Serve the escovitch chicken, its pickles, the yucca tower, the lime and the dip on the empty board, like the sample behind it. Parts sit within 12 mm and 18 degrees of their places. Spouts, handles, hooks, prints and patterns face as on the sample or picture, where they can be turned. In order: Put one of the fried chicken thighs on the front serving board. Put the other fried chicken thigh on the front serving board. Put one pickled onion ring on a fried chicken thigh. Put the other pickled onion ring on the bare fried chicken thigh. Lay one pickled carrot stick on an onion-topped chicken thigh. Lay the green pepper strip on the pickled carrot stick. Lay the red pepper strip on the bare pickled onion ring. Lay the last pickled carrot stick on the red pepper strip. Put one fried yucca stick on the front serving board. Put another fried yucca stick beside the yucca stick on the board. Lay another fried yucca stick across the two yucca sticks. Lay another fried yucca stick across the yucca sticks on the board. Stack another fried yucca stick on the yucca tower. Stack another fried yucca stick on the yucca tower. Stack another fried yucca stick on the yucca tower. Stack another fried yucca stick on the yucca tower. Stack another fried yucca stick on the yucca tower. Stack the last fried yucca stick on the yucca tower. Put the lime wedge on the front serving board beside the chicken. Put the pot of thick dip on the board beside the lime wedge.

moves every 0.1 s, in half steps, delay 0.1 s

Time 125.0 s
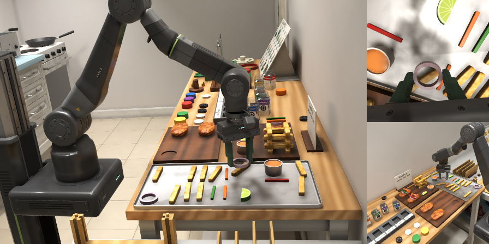C520 R527632526500600500406500467049e459516552

R472480605
R474484605
R474488605
R472490605
R472492605
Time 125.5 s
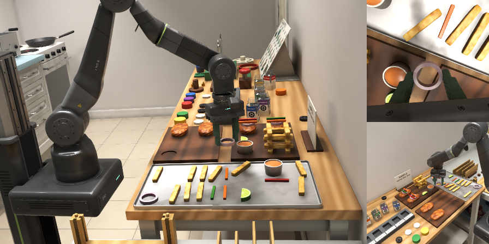C520 R521628555500600500406500467049e450510565

R472494605
R474498605
R474500605
R472500605
R473504603
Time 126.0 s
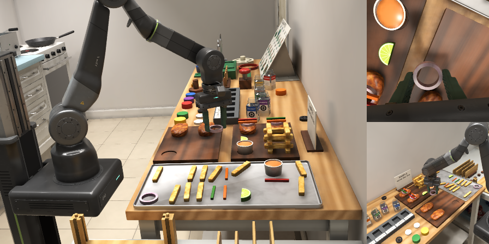C520 R514628583500600500406500467049e444508577

R473508601
R477514591
R480518575
R486520548
R493522521
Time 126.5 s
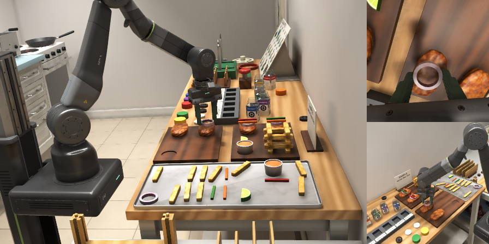C520 R509632605500600500406500467049e444510587

R497516503
hold
R499500497
hold
hold
R499500497500500500507
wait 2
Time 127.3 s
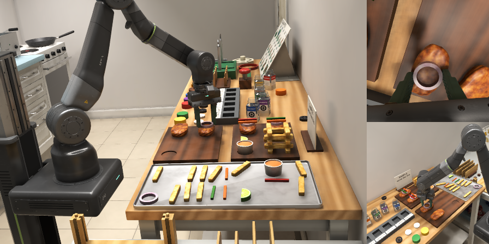C520 R508634606500600500406500467049e445511587

hold
hold
hold
R497490497
R496476494
R489466475500498500500
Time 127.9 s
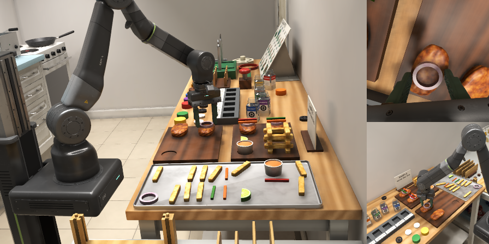C520 R508632605500600500406500467056e443510587

R474464443500494500500
R465470415500490500500
R458478402500488500500
R457486400500486500500
R456492397500486500500
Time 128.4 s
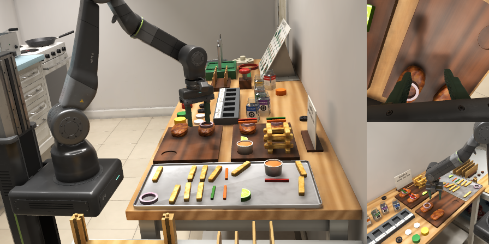C520 R499625584500600500409500458056e433503575

R456494395500486500500
R456496397497488501500
R456500397497488501500
R456502397498486499500
R458502398500486500500
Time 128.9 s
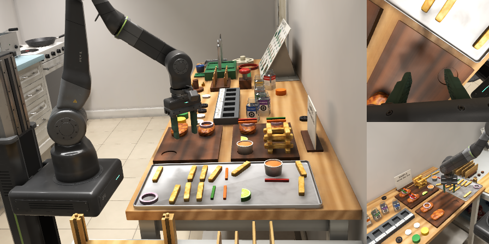C520 R488625557500600500415500448056e424500564

R458504398499486502500
R458506396497488501500
R458508396498488499500
R460510397498486499500
R458514398497486501500
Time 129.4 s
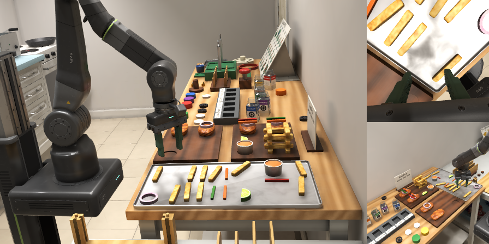C520 R477627529500600501422501437056e421499556

R455518399497486501500
R457520400498486499500
R460526403498488499500
R464534410499488502500
R472538430499488502500
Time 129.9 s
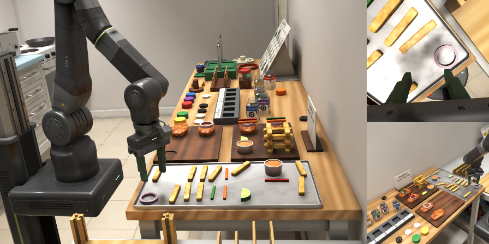C520 R465633504500600501430501428056e426501544

R484534459497488501500
R495522482497492501500
R499510496498496499500
hold
hold
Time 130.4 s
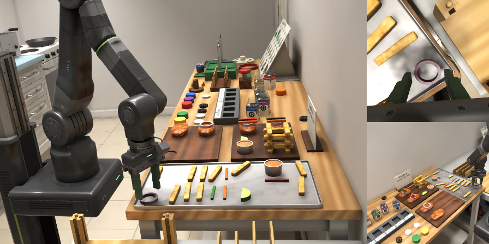C520 R463639498500600500435500424056e431504539

hold
R499510504
R496520505
R499524504
R499518502
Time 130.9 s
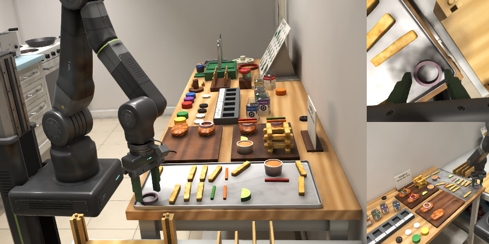C520 R463642498500600500435500424056e433505537

R500510500
hold
R497500501
hold
R499498502500500500497
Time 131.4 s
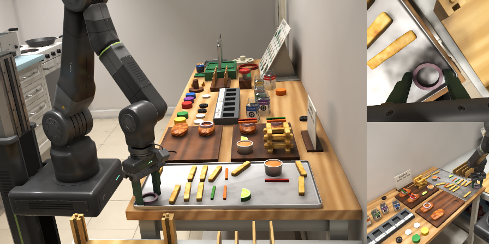C520 R463643498500600500435500424056e435505537

hold
hold
hold
R497500501500500500497
hold
R499496502
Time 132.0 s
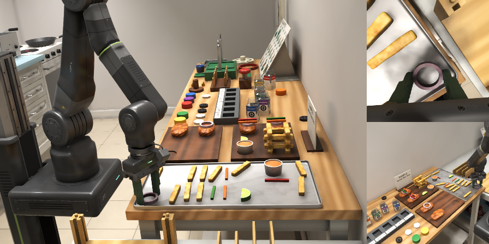C520 R463643498500600500435500424050e434505537

R499482502
R501466509
R506454540
R515450570500500500497
R531458586500500500496
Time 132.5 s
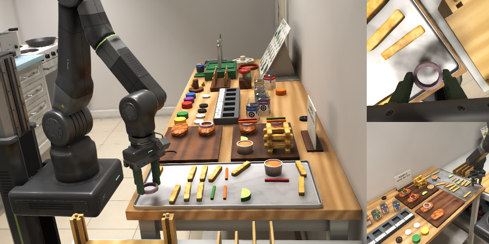C520 R465634506500600500435500424050e426501545

R547470589500500500509
R553478595
R550484598502500501497
R537490586
R526494569
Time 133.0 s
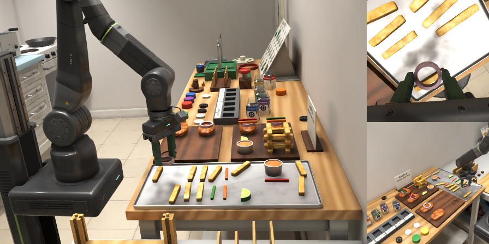C520 R477629530499600499435499424049e423499556

R521494559
R517496556501500498497
R509498537
R502498513500500500497
hold
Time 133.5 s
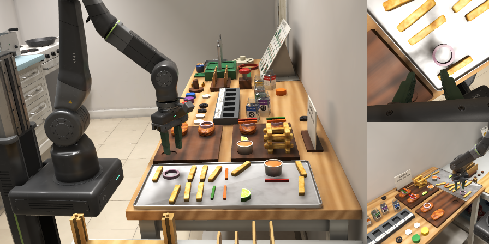C520 R480628541500600499435499424039e423499560

R501500498503500499497
hold
R498500499500500500497
hold
R499500502500500500497
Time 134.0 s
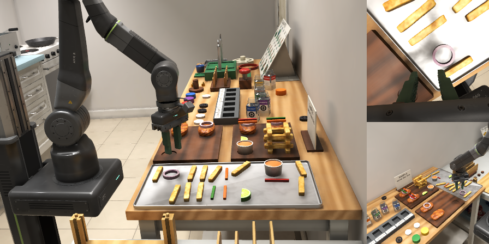C520 R480628541500600500435500424033e423499560

hold
R498500499500500500497
hold
R498498499500500500497
R500498500
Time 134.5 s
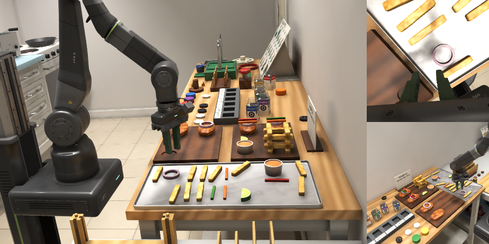C520 R480628541500600500435500424024e423499560

R500500500500500500497
hold
R498500499500500500537
hold
hold
hold
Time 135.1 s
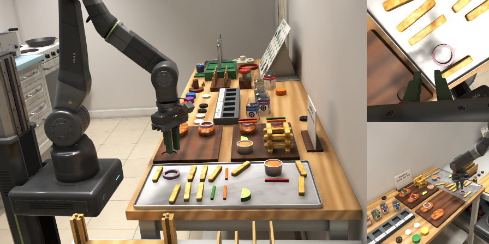C520 R480628541500600500435500424023e423499560

hold
hold
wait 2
R500492500
R499478497
R494484485500496500500
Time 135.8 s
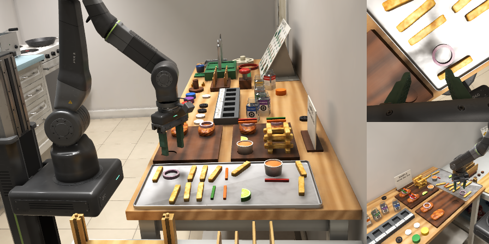C520 R481627541500600500435500424058e421499560

R486506464500486500500
R486534453500480500500
R490558461500476500500
R493562477500474500500
R495546488500476500500
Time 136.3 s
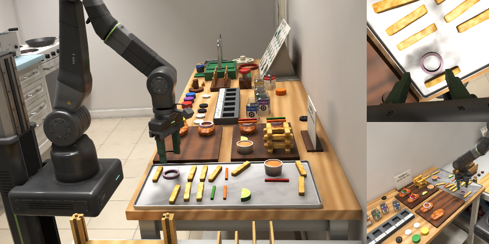C520 R478634532500600500447500415058e430501556

R497524497500482500500
hold
hold
hold
R500500500
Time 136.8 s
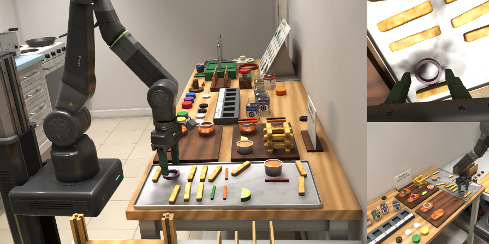C520 R478639532500600500457500410058e434502555

R500506500
R497514501
R497518501
R499520502
R497516501
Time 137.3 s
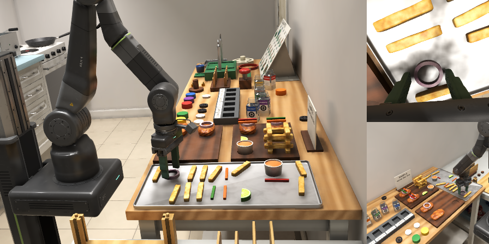C520 R478643532500600500457500410058e437504554

hold
hold
R500498500
hold
R500500500500500500497
R498500499500500500496
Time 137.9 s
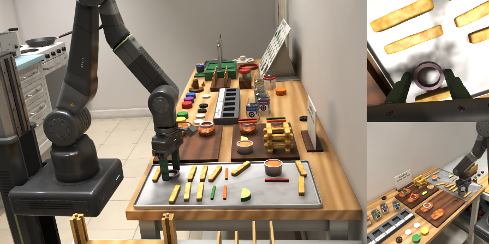C520 R478644532499600500457500410058e438504554

hold
hold
hold
R499498502501500498497
hold
R498498499500500500497
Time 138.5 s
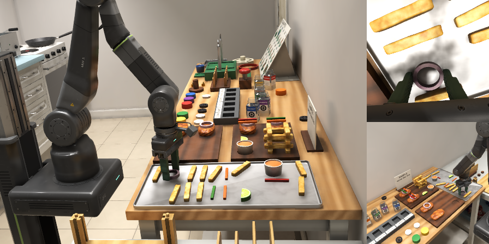C520 R478644532500600501457501410051e438504554

R498500499
hold
R499490502
R499470502
R500452519
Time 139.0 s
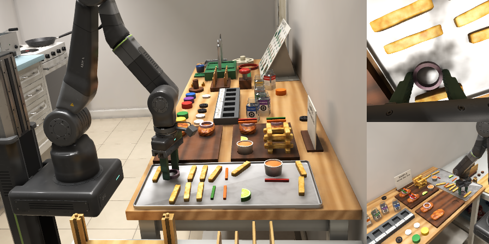C520 R478642532500600501457500410049e435503555

R501442549500500500497
R506446580500500500496
R510458600500500500509
R510472611
R506482616500500500497
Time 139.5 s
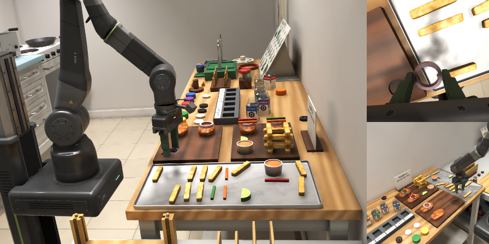C520 R479629550500600500457500410046e421499563

R505488615
R506494616
R508498616503500499497
R507500595
R503500547502500501497
